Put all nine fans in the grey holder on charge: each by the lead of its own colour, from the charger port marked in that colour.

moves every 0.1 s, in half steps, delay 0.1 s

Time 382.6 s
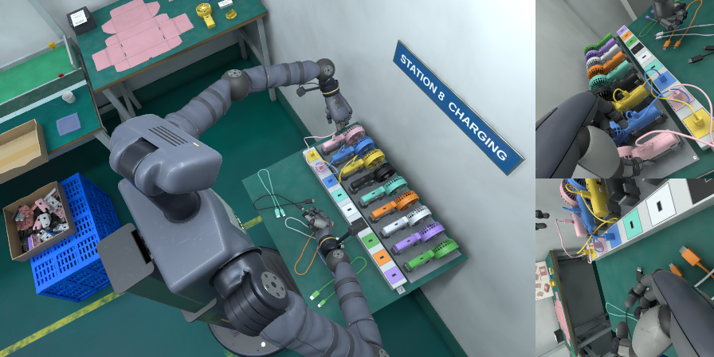C562 R494777358430491571539578549012t517528606i518566608m506543574r490540566l478539559e526728240 L524768434500600500455500589026t515484625i515430626m506456574r490460566l479461560e445700433

Lt500490500i500505500
Lt500489500
Lt501487497i502516495m500500498r500500499l500500498
Lt500497500i500501500m500500499r500500499l500500499
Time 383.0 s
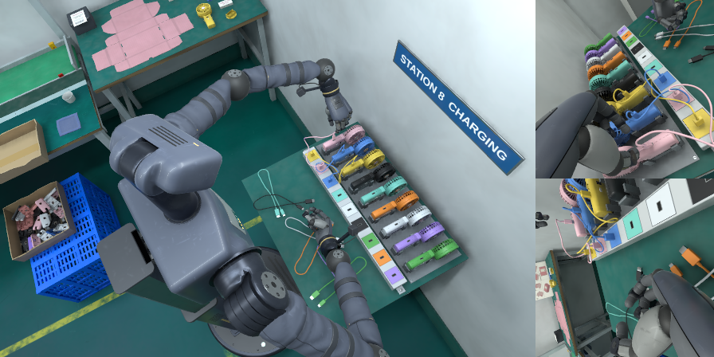C562 R494777358430491571539578549012t517528606i518566608m506543574r490540566l478539559e526728240 L524768434500600500455500589010t515472625i515437626m506456574r490460566l479461560e445700433

Lt500500501m500500501r499500500
Lt500502501i499493502m500500501r500500501
hold
hold
hold
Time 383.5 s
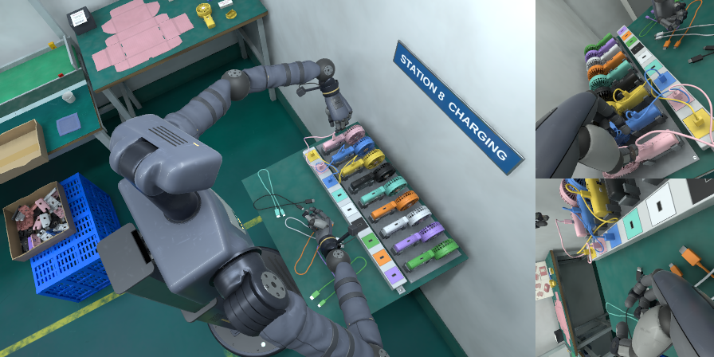C562 R494777358430491571539578549012t517528606i518566608m506543574r490540566l478539559e526728240 L524768434500600500455500589008t515470624i515438626m506456574r490460566l478461559e445700433

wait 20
L500506500
L500518500
L500526500e509504493
L500528500e512508492
L500528500
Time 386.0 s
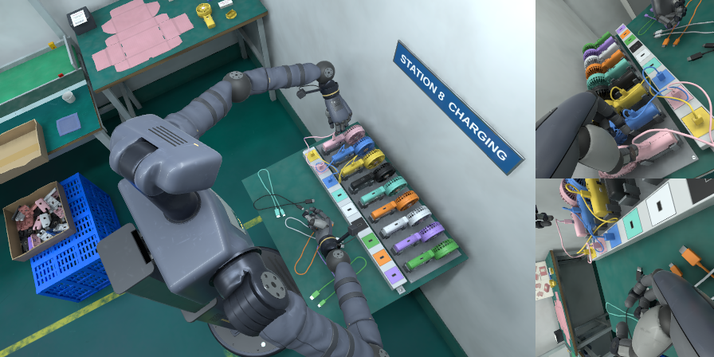C562 R494777358430491571539578549012t517528606i518566608m506543574r490540566l478539559e526728240 L524771434500600500455500589008t515470624i515438626m506456574r490460566l478461559e447701432

L498528499
L500526500
L500524500
L500516500
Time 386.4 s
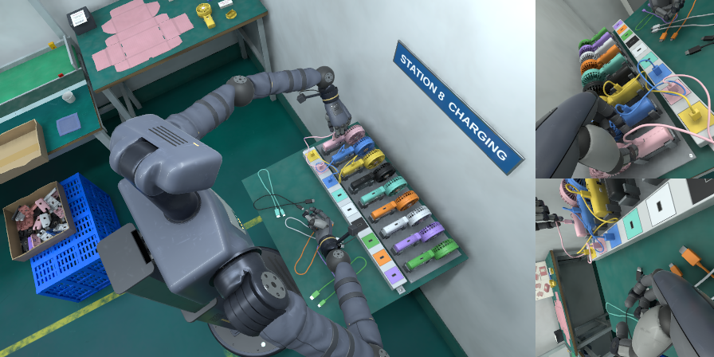C562 R494777358430491571539578549012t517528606i518566608m506543574r490540566l478539559e526728240 L524777434500600500455500589008t515470624i515438626m506456574r490460566l478461559e449704429

hold
hold
L498500499
hold
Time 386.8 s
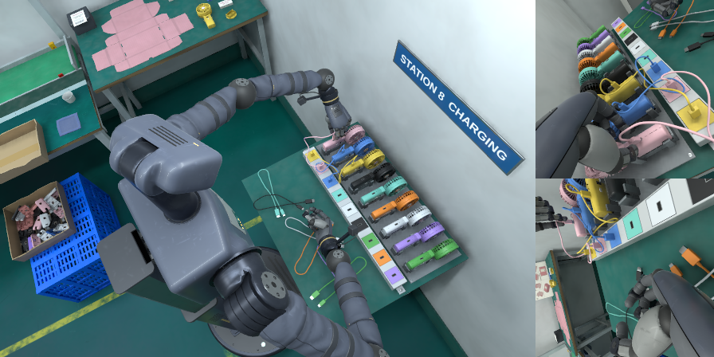C562 R494777358430491571539578549012t517528606i518566608m506543574r490540566l478539559e526728240 L525780434500600500455500589008t515470624i515438626m506456574r490460566l478461559e449705428

Lt500495500i501506500
L501502498
L502504496t500495500i501507500
Lt500495500i501506500
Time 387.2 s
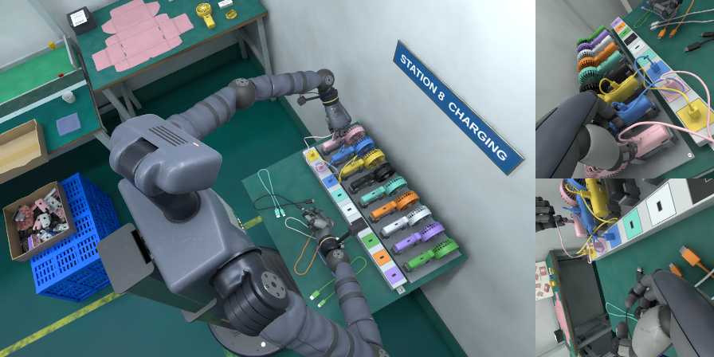C562 R494777358430491571539578549012t517528606i518566608m506543574r490540566l478539559e526728240 L524780434500600500455500589001t515466624i516443626m506456574r490460566l478461559e449705428

Lt500495500i501506499
Lt500497499i500505498r500500499
Lt500490497i501511496m500500497r500500497l501500499
Lt501487496i502514496l501500497
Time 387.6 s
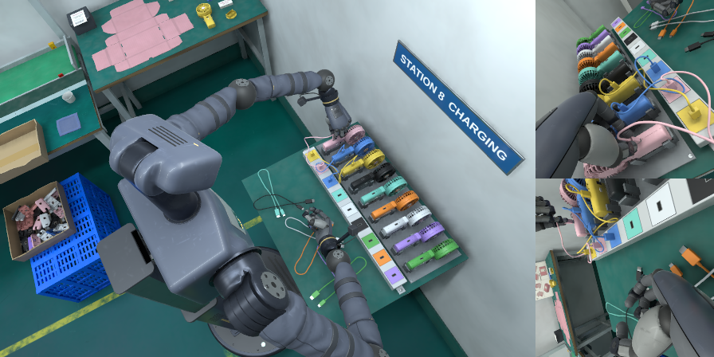C562 R494777358430491571539578549012t517528606i518566608m506543574r490540566l478539559e526728240 L525780434500600500455500589000t515464625i516446626m506456574r490460566l478461559e449706428

Lm500500497r500500497
Lm500500497r500500497l501500497
Lm500500497r500500497
Lm500500497r500500497l500500498
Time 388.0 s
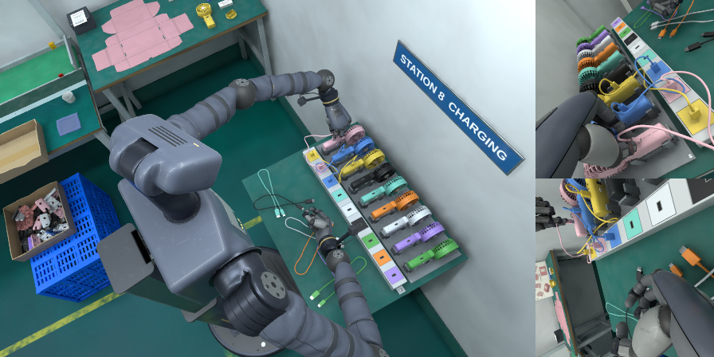C562 R494777358430491571539578549012t517528606i518566608m506543574r490540566l478539559e526728240 L525780434500600500455500589000t515464625i517447626m506456570r490460562l479461555e449706428

hold
L498502499t501485495i502515494m500500497r500499497l500499498
L497502497t502483494i503517493m500500497l500499498
L498504495m500500497
L499508497m500499498r499499498l500499499
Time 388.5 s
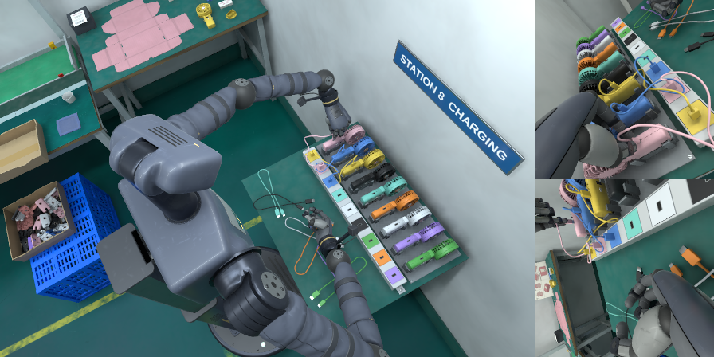C562 R494777358430491571539578549012t517528606i518566608m506543574r490540566l478539559e526728240 L524780433500600500455500589000t514464625i517448626m506456566r490459558l479460553e449706429

L498510499m500499498l500499499
hold
Lr500498499l500499499
hold
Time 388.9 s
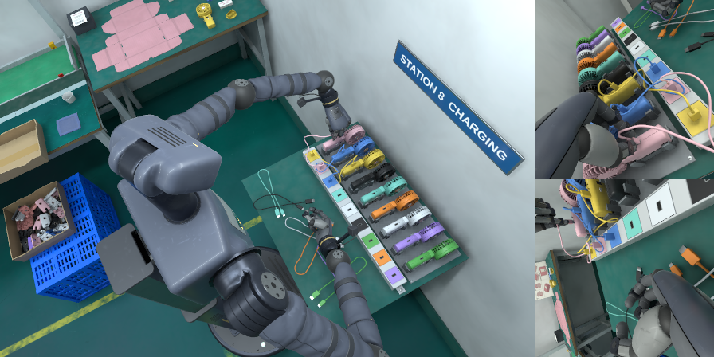C562 R494777358430491571539578549012t517528606i518566608m506543574r490540566l478539559e526728240 L524780433500600500455500589000t515463625i520448626m506455563r490459556l478459551e449706428

hold
L497506501
L499504502t501489496i498511495m500500503r500501502l501501502
Lt500499499i497500499m500500506r500502506l501503504
L500502504t501505500i498492500m500501510r500504507l500501505
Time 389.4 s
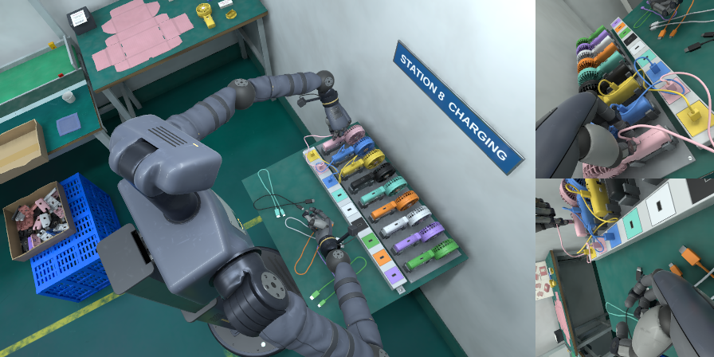C562 R494777358430491571539578549012t517528606i518566608m506543574r490540566l478539559e526728240 L524780433500600500455500589000t514463625i519447626m506455564r490457556l478458551e449706428

Lt501505500i498490499r500501507l500501504
Lt501505500i497491499m500500505r500500504
L500490500t500502500i498496500m500500502r500500502l500500502
L500482500500498500500i500500501r500500501
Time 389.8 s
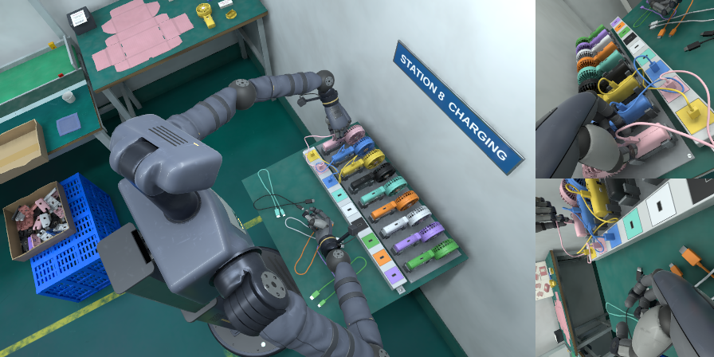C562 R494777358430491571539578549012t517528606i518566608m506543574r490540566l478539559e526728240 L524781434500600500455500589006t515469624i515438625m506456574r490460565l478460557e449706428

L502486501500488500500t500499500r500500501l500500502
L500496500500476500500i500501500
L498500499500472500500l501500501
L499500502500472500500l501501501e470492520
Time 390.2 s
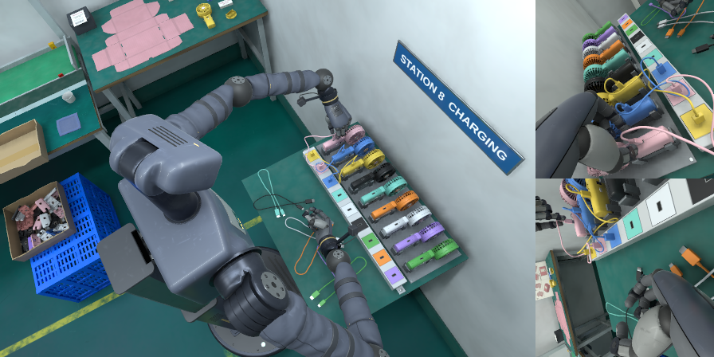C562 R494777358430491571539578549012t517528606i518566608m506543574r490540566l478539559e526728240 L525778433500600500447500585007t515469624i515438626m506456574r490460566l478460559e445705431

L500500500500470500500
L500498500500470500500
L498500499498472499500
L500500500498470499500
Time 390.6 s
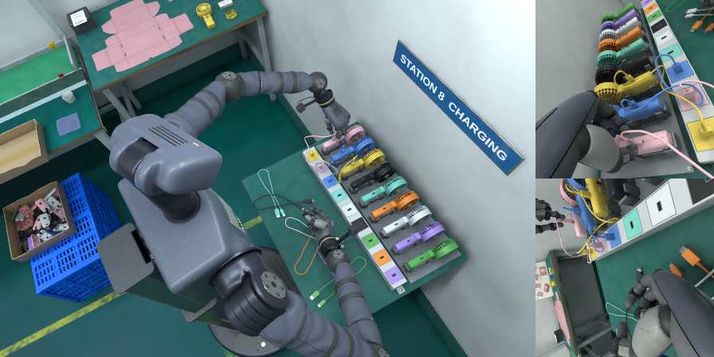C562 R494777358430491571539578549012t517528606i518566608m506543574r490540566l478539559e526728240 L524778434499600500430499571006t515468624i515438626m506456574r490460566l479461560e439703435

L500500500500470500500
L500498500501472498500
L500500500501472498500e484482513
L500500500500470500500
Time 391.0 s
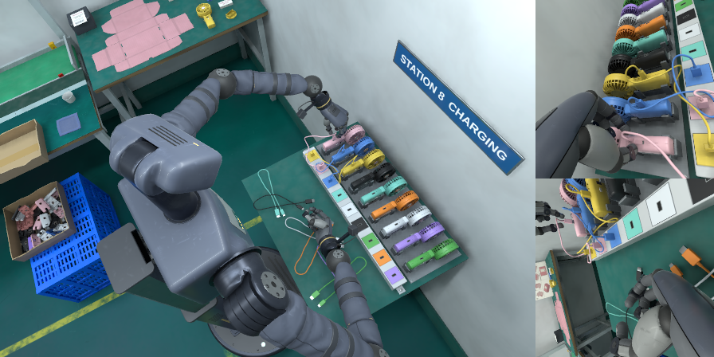C562 R494777358430491571539578549012t517528606i518566608m506543574r490540566l478539559e526728240 L525778434500600500416500554006t515468624i515438626m506456574r490460566l479461560e433702438

L501498498500470500500
L500500500500472500500
L500500500500472500500
L500500500500470500500
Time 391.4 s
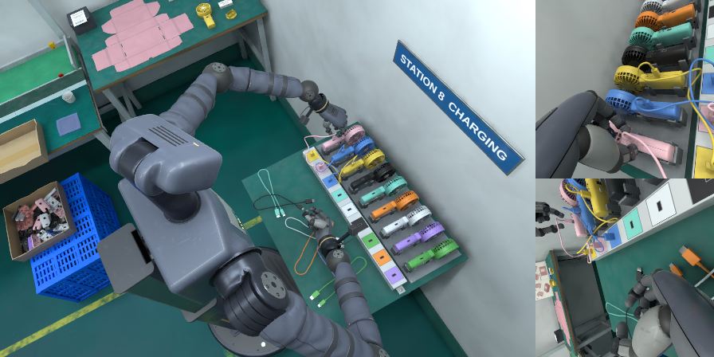C562 R494777358430491571539578549012t517528606i518566608m506543574r490540566l478539559e526728240 L525778434500600500406500534006t515468624i515438626m506456574r490460566l479461560e431698440

L500500500500470500500
L500500500500472500500
L500500500500482500500
hold
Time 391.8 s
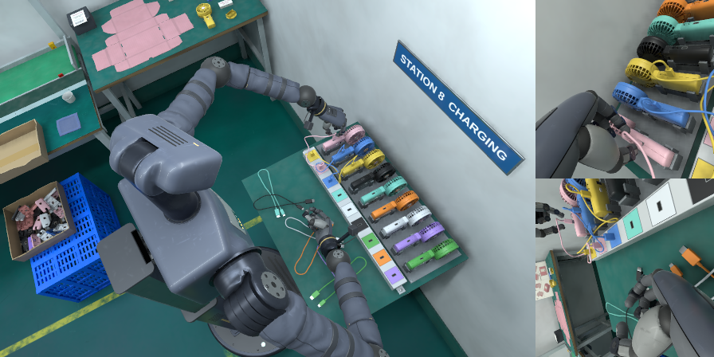C562 R494777358430491571539578549012t517528606i518566608m506543574r490540566l478539559e526728240 L525778434500600500401500512006t515468624i515438626m506456574r490460566l479461560e431692441

hold
hold
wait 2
L499498497
hold
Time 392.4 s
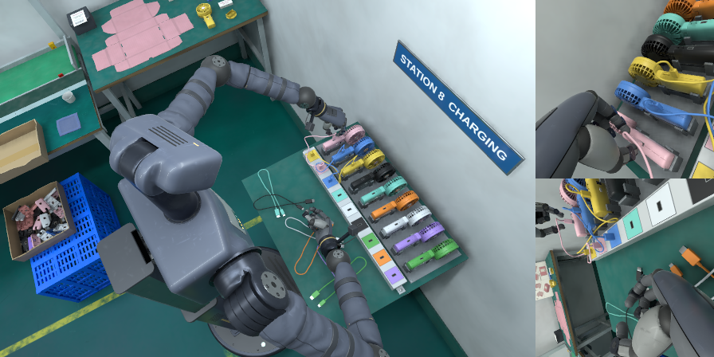C562 R494777358430491571539578549012t517528606i518566608m506543574r490540566l478539559e526728240 L525778434500600500400500510006t515468624i515438626m506456574r490460566l479461560e431692441

L500498500
hold
hold
L500500500500490500500t500496500i500504500e506488500
L500502500500480500500t501492498i501508498m500500499r500500499l500500499e506484500
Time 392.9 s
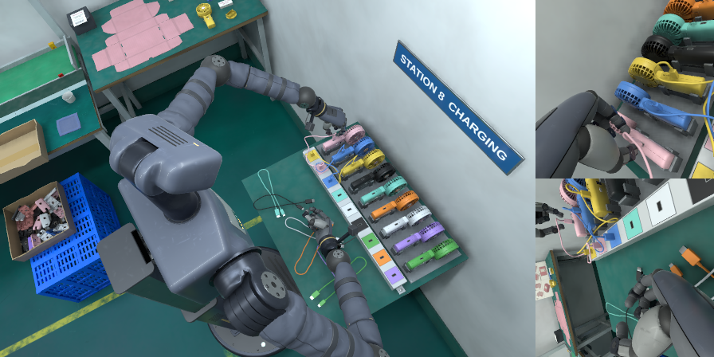C562 R494777358430491571539578549012t517528606i518566608m506543574r490540566l478539559e526728240 L525778434500600500400500510006t515468624i515438626m506456574r490460566l479461560e431692441

L500502500499476502500t500497500i500503500m499500500r500499500l500499500
L501502498499476502500t501491497i502510497m500500499r500500499l500500499
L501502498500476500500t500502501i500498501m500500501r500500501l500500501
L500500500500476500500
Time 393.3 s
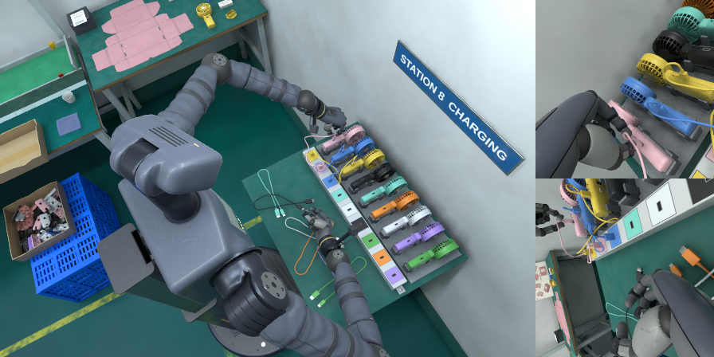C562 R494777358430491571539578549012t517528606i518566608m506543574r490540566l478539559e526728240 L525779433499600500400499493000t515462623i516445625m506456574r490460566l479461559e432690441

L500500500500476500500t499504501i499495501
L501502503500476500500i499498500
L502500501501486498500m500500499
hold
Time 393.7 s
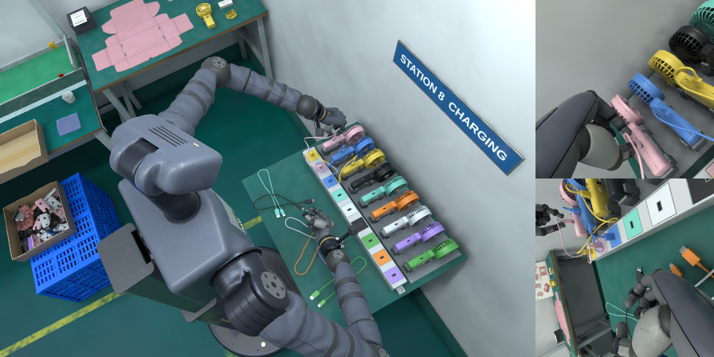C562 R494777358430491571539578549012t517528606i518566608m506543574r490540566l478539559e526728240 L525779434500600500403500475001t515465624i516442625m506456575r490460567l478461560e431693441

L500500500500498500500t500499500
hold
hold
hold
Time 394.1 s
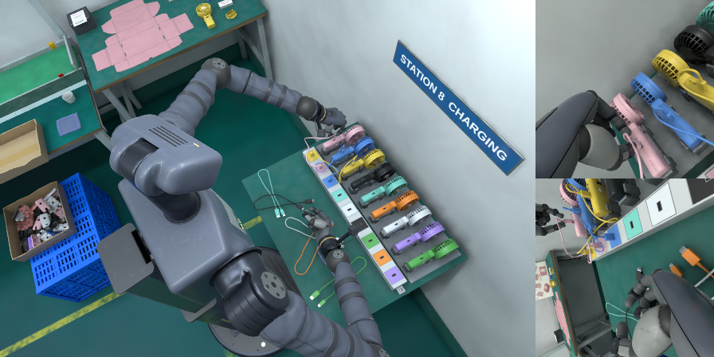C562 R494777358430491571539578549012t517528606i518566608m506543574r490540566l478539559e526728240 L525779434500600500404500473001t515465624i516442625m506456574r490460567l478461560e431694441

L497500501i500501500
L497500503t501492498i501508498m500500499r500500499l500500499
Lt500498500i500502500m500501500
Lt501489496i502510496m500500499r500500498l501500499
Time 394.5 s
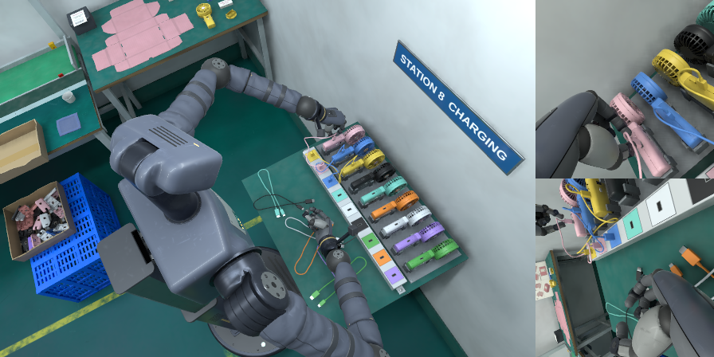C562 R494777358430491571539578549012t517528606i518566608m506543574r490540566l478539559e526728240 L525779434500600500404500473000t515463624i516444625m506456574r490460566l478461560e431694441

Lt502481492i503518492m500500497r500500497l501500497
Lt502481492i503519492m500500497r500500497
L500504500m500500497r500500497l501500497
L498508499m500500497r500500497l501499498
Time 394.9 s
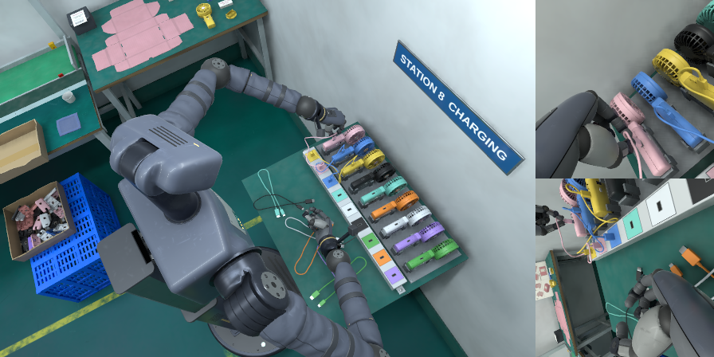C562 R494777358430491571539578549012t517528606i518566608m506543574r490540566l478539559e526728240 L525779434500600500404500473000t516460623i517446625m506456571r490460563l479461557e431694441

L497508497499490502500t501488496i497512494m500500497r500500497l501499498
L496506498500480500500t502496499i496504498m500500497r500500497l500500498
L499506497500476500500t503499500i497502499m500500497l500500498
L498504499500476500500t505501501i498501500m500500497r500499497l500500498e506508496
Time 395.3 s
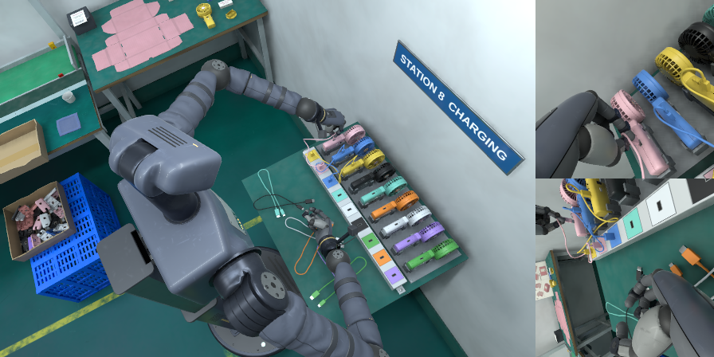C562 R494777358430491571539578549012t517528606i518566608m506543574r490540566l478539559e526728240 L524779434500600500406500466000t510453621i519451623m506456568r490460560l479460554e431696441

L500504500500484500500t506502501i499499500r500499499l500499499
Lt506503502i499498501m500499499r499498500
Li499497501m500500501r499499501l500500501
Lt506503502m500500503r500500502l500500502
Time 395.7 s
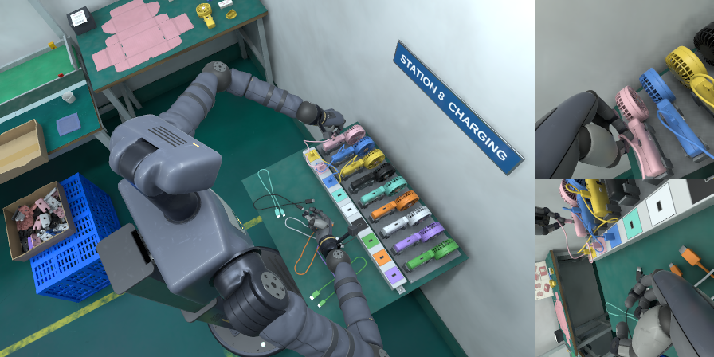C562 R494777358430491571539578549012t517528606i518566608m506543574r490540566l478539559e526728240 L524779434500600500411500455000t509456622i517450624m506456565r490459558l479459552e431697440

Lm500500504r500500503l500501503
L499504497t506503502i500498501m500500504r500500503
L500506496l501501502
L500506494m500500502r500501502
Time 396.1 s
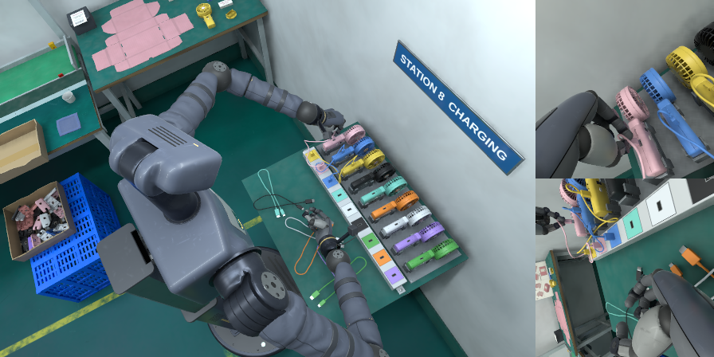C562 R494777358430491571539578549012t517528606i518566608m506543574r490540566l478539559e526728240 L524779434500600500411501455000t510457623i517448625m506456569r490459561l478460555e431697440

L499506491m500500502l500500501
Ll500500501
L500508494r500500501l500500501
L499508491
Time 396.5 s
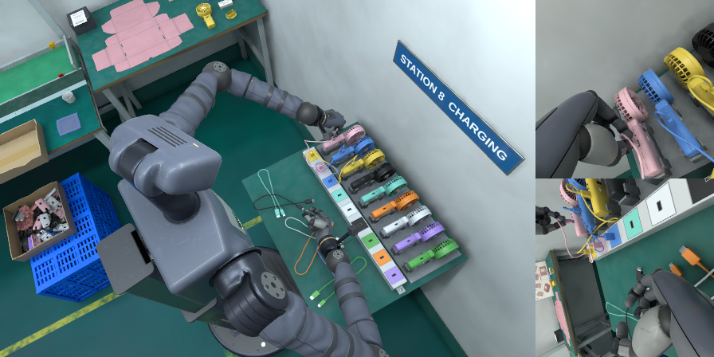C562 R494777358430491571539578549012t517528606i518566608m506543574r490540566l478539559e526728240 L524779433501600500411501455000t512458623i517446625m506456571r490460563l478461557e431697440

hold
Lm500500501
L500506500
hold
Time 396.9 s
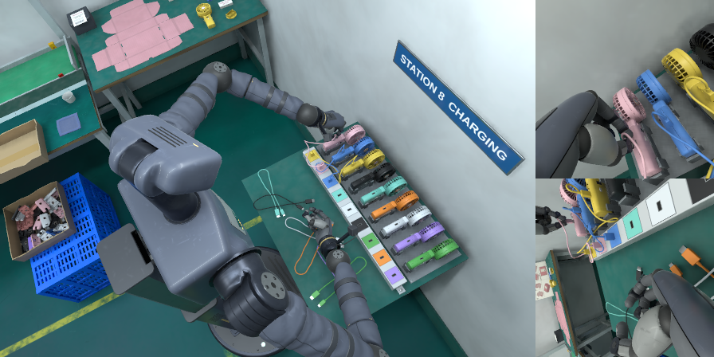C562 R494777358430491571539578549012t517528606i518566608m506543574r490540566l478539559e526728240 L525779432500600500411501455000t514459624i517446625m506456572r490460564l478461557e432697440

Lr500500501
L497500501
L497496501
hold
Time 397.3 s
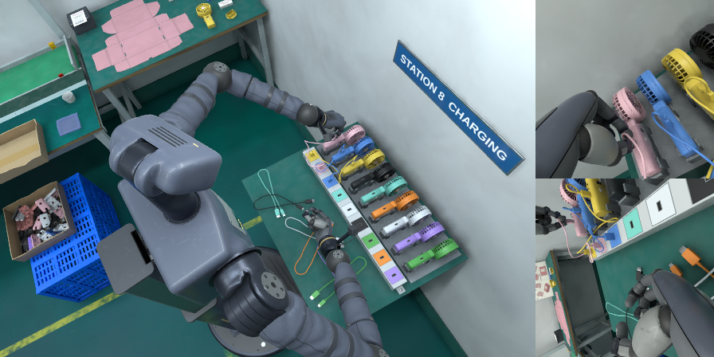C562 R494777358430491571539578549012t517528606i518566608m506543574r490540566l478539559e526728240 L524779432500600500411500455000t514459624i517446625m506456572r490460564l479461558e432697440

Ll500500501
hold
hold
Li499500500
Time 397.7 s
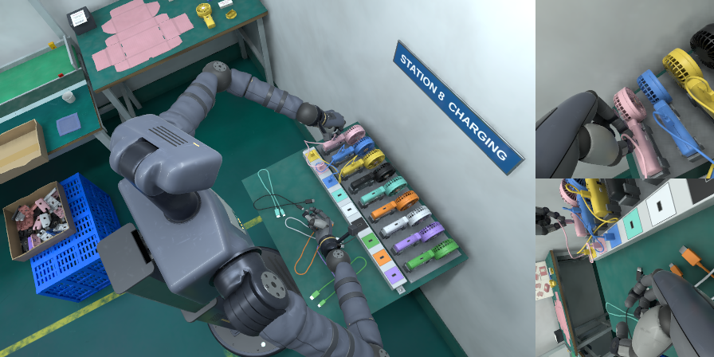C562 R494777358430491571539578549012t517528606i518566608m506543574r490540566l478539559e526728240 L524779432500600500411500455000t515460624i517446625m506456572r490460565l478461558e431697440

Lt500503500i499497500m500500501
Lt500506500i499494500m500500502r500500501l501500501
Lt500507500i499494500
Lr500500501
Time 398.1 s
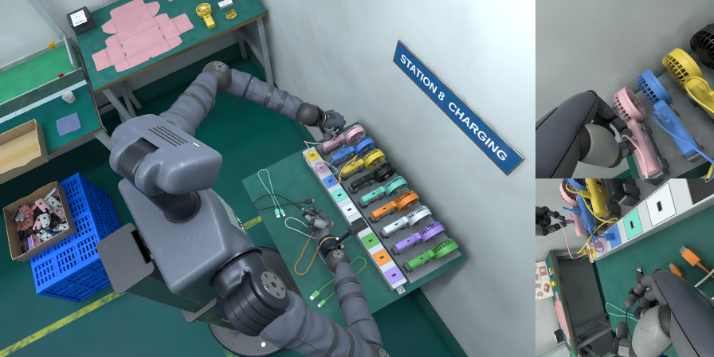C562 R494777358430491571539578549012t517528606i518566608m506543574r490540566l478539559e526728240 L524779432500600500411500455000t515463624i516443625m506456574r490460565l479461559e431697440

hold
hold
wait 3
L501498503500498500500
L501496509500494500500
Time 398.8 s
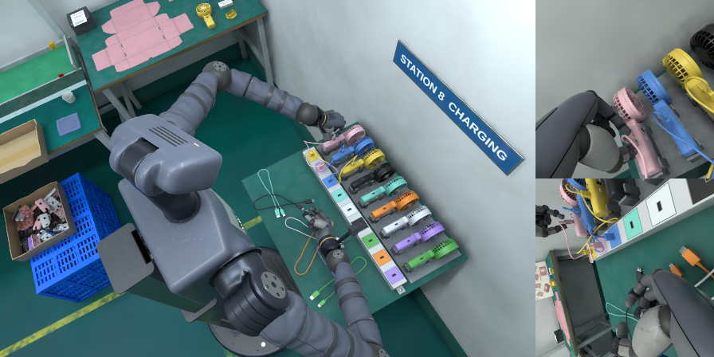C562 R494777358430491571539578549012t517528606i518566608m506543574r490540566l478539559e526728240 L524779432500600500411500455004t515467624i516440625m506456574r490460566l479461559e431697440

L501496509500494500500
hold
hold
hold
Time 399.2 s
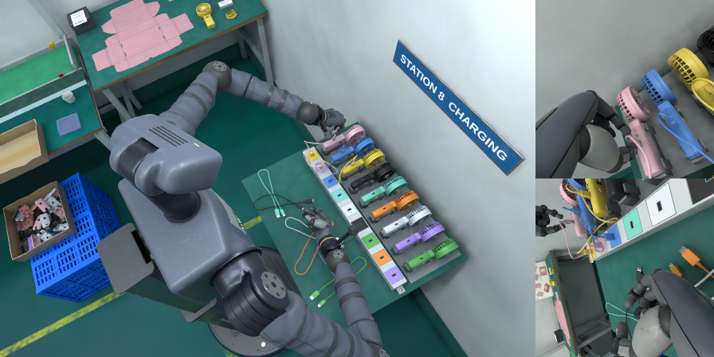C562 R494777358430491571539578549012t517528606i518566608m506543574r490540566l478539559e526728240 L524778433500600500412500452004t515467624i516440625m506456574r490460566l479461559e431697440

L497500501500490500500t500497499i500503499
L497502503500482500500t501487496i502513496m500500498r500500498l500500499
L497502501500488500500t501496499i501504499m500501500r499500500l500500501
Lt501488496i502511496m500500498r500500498l500500499
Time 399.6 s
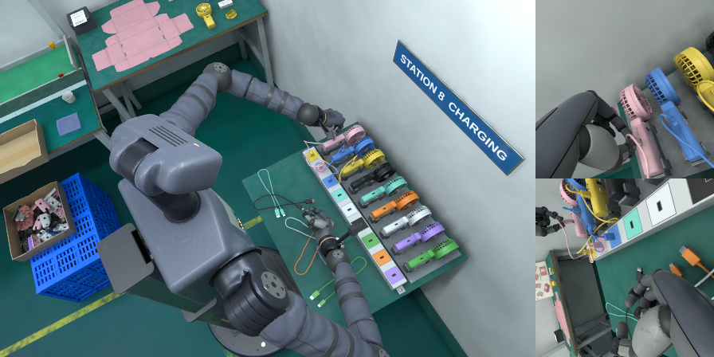C562 R494777358430491571539578549012t517528606i518566608m506543574r490540566l478539559e526728240 L524779434500600500416500445000t515462623i517446624m506456573r490460565l479461559e431698440

Lt503477490i504521489m500500497r500500497l500500497
Lt503473487i505525486l501500497
Li505526486m500500497r500500497l501499497
Lm500500497r500500497
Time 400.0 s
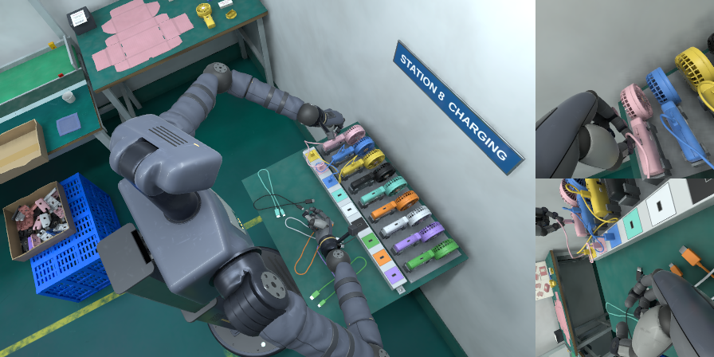C562 R494777358430491571539578549012t517528606i518566608m506543574r490540566l478539559e526728240 L524779434500600500416500445000t515460622i517446624m506456571r490460562l479461556e432698440

L502500501500498500500t503477489i504523488m500500497l500500498
L501500503500492500500t503480491i504520490m500500497r500499497l500500498
L501500503500486500500t502484494i503516493m500500497l500500498
L502500501500490500500t501487496i502513495m500500497r500499497l500499498
